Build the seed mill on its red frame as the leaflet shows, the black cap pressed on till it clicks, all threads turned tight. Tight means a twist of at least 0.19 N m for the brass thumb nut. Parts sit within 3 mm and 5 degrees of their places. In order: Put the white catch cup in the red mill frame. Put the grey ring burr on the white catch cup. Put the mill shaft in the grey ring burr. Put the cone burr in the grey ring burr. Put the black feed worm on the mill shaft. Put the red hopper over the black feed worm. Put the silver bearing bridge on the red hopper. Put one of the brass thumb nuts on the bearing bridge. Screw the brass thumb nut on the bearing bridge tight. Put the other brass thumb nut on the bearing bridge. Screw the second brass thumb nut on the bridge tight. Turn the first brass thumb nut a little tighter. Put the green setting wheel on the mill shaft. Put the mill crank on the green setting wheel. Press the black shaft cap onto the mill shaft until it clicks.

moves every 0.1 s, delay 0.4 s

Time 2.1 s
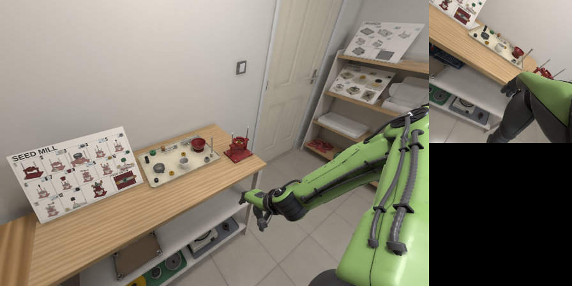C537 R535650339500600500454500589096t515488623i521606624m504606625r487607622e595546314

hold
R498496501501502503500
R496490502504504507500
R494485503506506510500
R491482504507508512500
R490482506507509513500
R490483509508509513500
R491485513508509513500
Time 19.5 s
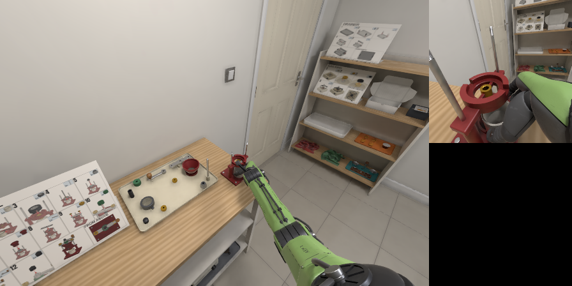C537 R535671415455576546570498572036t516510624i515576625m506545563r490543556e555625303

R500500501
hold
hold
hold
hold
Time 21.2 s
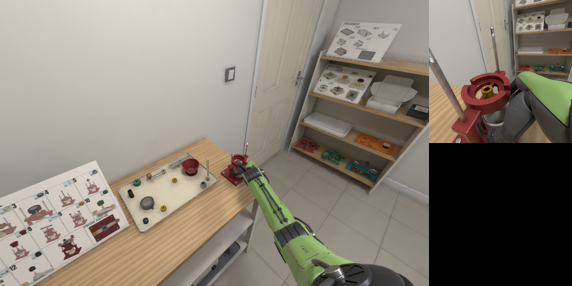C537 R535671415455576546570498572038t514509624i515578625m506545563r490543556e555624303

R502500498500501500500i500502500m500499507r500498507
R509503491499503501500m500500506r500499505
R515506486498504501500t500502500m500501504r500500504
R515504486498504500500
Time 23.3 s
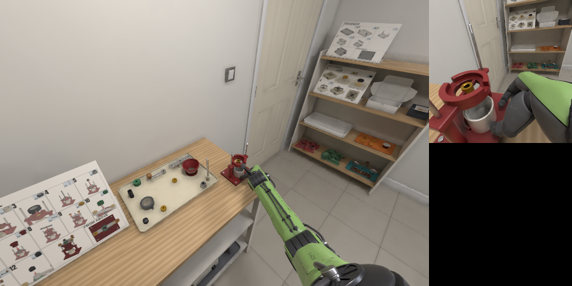C537 R541672409457577547574500568019t515523624i515570626m506543574r490540566e561626297

R492497506t500500501
R490497508501499500500
R490499508500498500500
R491500507i500501500
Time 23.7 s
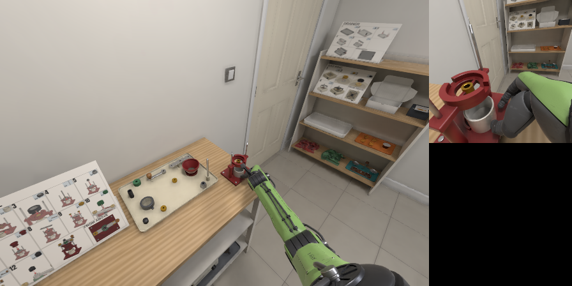C537 R541672409457577547574500568013t515526623i515565625m506543574r490540566e561626297

R494500505500499500500
R496500502
Ri501496500
Ri501495500
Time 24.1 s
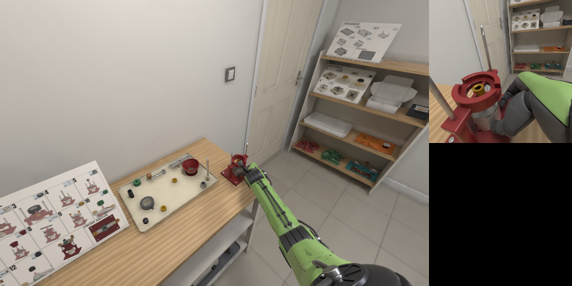C537 R537671412455577546572500569017t515525624i515570625m506543575r490540566e558625300

hold
R499500499t500493500i501501500
R505497493500501500500t500488500i501506500
R510495485500502500500i501507499
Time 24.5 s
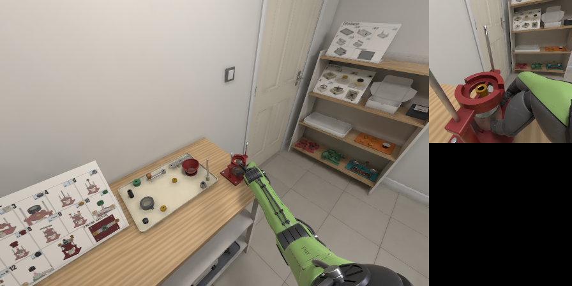C537 R536671413455577546572500570018t515525624i515572626m506543575r490540566e556625302

R513492476498503498500t500495500
R512491470495503496500i499502500
R506490464492501492500
R498491460490499490500
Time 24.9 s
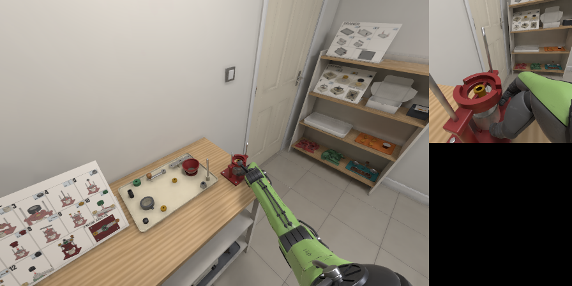C537 R538670411456577547573500569027t515517625i516575626m506543575r490540566e558625300

R495492461489498489500
R494493464489497490500
R495493468490497491500
R496495474492498493500
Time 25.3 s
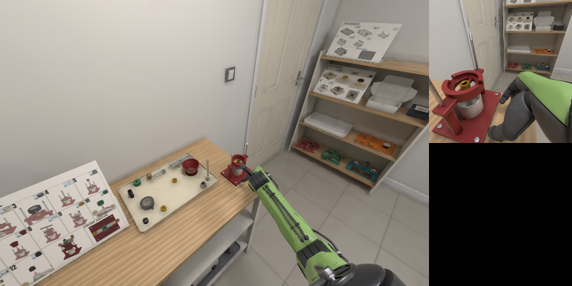C537 R542666397464584541574499567032t515515625i515578626m506543575r490540566e567627292

R497498486
R498500496
hold
hold
